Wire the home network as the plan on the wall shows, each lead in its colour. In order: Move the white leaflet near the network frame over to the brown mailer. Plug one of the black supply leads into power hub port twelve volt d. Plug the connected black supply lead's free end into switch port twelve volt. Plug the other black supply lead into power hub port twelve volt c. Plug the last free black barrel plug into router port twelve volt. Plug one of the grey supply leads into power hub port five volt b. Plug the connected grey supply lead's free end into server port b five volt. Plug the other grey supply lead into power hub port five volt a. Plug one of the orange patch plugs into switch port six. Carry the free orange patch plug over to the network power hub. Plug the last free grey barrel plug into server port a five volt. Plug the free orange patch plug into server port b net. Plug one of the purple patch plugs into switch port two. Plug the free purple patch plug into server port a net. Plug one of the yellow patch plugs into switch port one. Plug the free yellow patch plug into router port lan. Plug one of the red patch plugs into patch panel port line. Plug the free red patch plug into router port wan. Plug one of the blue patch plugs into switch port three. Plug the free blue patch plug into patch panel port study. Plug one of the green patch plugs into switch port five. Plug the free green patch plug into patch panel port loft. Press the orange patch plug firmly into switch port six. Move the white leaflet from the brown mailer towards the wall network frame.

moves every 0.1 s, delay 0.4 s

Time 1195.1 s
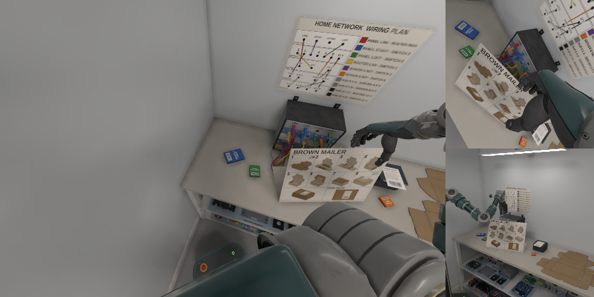C555 R612602317507597478482523596072t514503625i521590625m504591625r487591622l472593608e608593237

hold
hold
hold
hold
R498499501
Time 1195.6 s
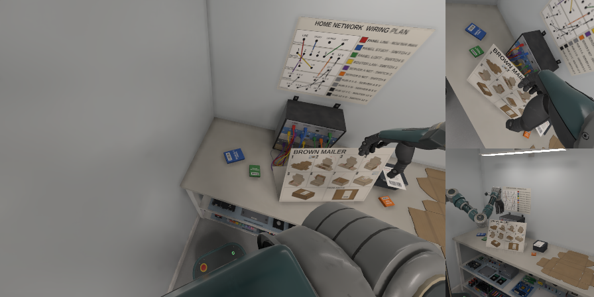C555 R609597306507597477482524596072t514503625i521590625m504591625r487591622l472593608e607593231

R498499502
hold
hold
hold
R500515496503501500500i500496500m500497500r500498500l500495501
R502532493507502501500t501506500i500491500m500492500r500492500l500489501
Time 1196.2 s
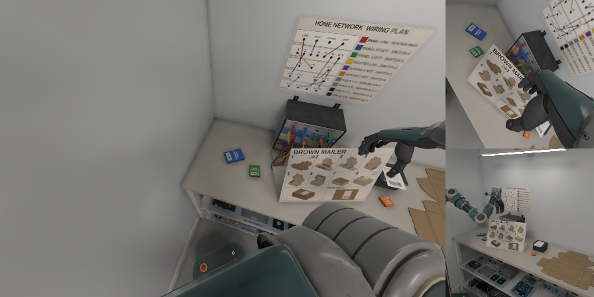C555 R609597307507597477482524595072t514503625i521590625m504591625r487591622l472593608e607592231

R504547488511503502500t501510500i500487500m500488500r500489500l500486501
R505554487513504501500t500510500i500487500m500488500r500488500l500488500
R505558486514505501500t500509500i500488500m500488500r500488500l500489500
R505559486514505501500t500510500i500488500m500488500r500488500l500489500
R505560486514504502500t500510500i500489500m500488500r500487500l500495500
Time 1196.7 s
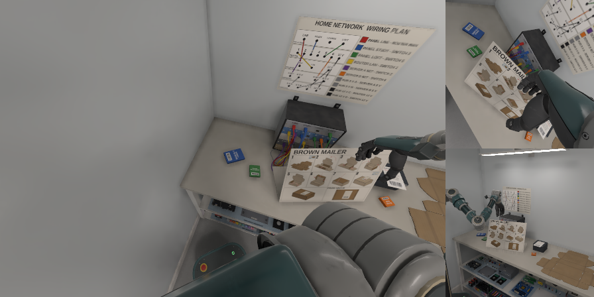C555 R610605305505598483484518597063t515507625i521583625m504585625r487585622l472583609e603597226

R505560487514504502500t500511500i500495500m500495500r500494500l500495500
R505559487514504501500m500498500r500495500
R505559487514504501500t501509498i499494499m500496499l500497500
R504556488515505501500t500503500i500498500m500497500
R503552491515505501500t500506498i500498499m500498499e473508500
